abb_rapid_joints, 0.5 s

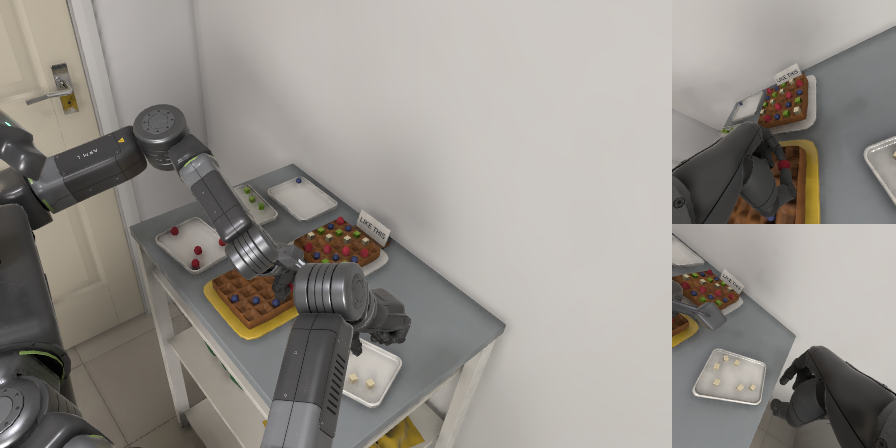R joints 111 66 -82 111 -98 78 -143, 492 -282 173, 0 0 -100, 98 18 0, 12, tips 15 27 125, 15 66 126, 6 44 74, -10 40 66, -22 39 60. L joints 110 2 -105 92 73 -99 126, 495 -23 48, 3 3 -100, -79 -61 -4, 4, tips 18 -32 106, 18 -60 108, 6 -44 69, -10 -41 62, -22 -39 56. Torso joints 234. Base. Camera 145 -672 827, 44 63 -63, 85 -53 6
T_ROB_R: MoveAbsJ [110.7,65.7,-82.4,111.0,-97.8,77.7,-143.5], vmax, fine, tool0;
T_ROB_R: g_MoveTo 12.4;
T_ROB_R: Set_thumb [15.0,27.3,124.6];
T_ROB_R: Set_index [15.1,65.8,125.6];
T_ROB_R: Set_middle [6.2,43.7,74.2];
T_ROB_R: Set_ring [-9.7,40.1,65.9];
T_ROB_R: Set_little [-21.6,39.2,59.6];
T_ROB_L: MoveAbsJ [110.0,1.9,-104.5,91.7,72.5,-99.0,125.5], vmax, fine, tool0;
T_ROB_L: g_MoveTo 4.3;
T_ROB_L: Set_thumb [17.5,-32.3,106.0];
T_ROB_L: Set_index [18.1,-59.7,108.0];
T_ROB_L: Set_middle [6.3,-43.7,69.1];
T_ROB_L: Set_ring [-9.6,-41.1,62.0];
T_ROB_L: Set_little [-21.6,-39.4,56.0];
Set_torso [234.4];
Set_base [0.0,0.0,0.0];

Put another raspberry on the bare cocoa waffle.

T_ROB_R: g_MoveTo 12.3;
T_ROB_R: Set_thumb [15.2,27.7,124.4];
T_ROB_R: Set_index [15.3,65.9,125.6];
T_ROB_R: Set_middle [6.2,43.6,74.2];
T_ROB_R: Set_ring [-9.7,40.1,66.1];
T_ROB_R: Set_little [-21.3,39.3,59.8];
T_ROB_L: MoveAbsJ [108.5,1.7,-105.5,92.0,71.3,-98.4,126.7], vmax, fine, tool0;
T_ROB_L: g_MoveTo 2.8;
T_ROB_L: Set_thumb [17.6,-33.8,105.6];
T_ROB_L: Set_index [18.4,-58.2,106.9];
T_ROB_L: Set_ring [-9.6,-41.2,61.9];
T_ROB_L: Set_little [-21.0,-39.3,56.4];
Set_base [-0.1,-0.1,0.0];
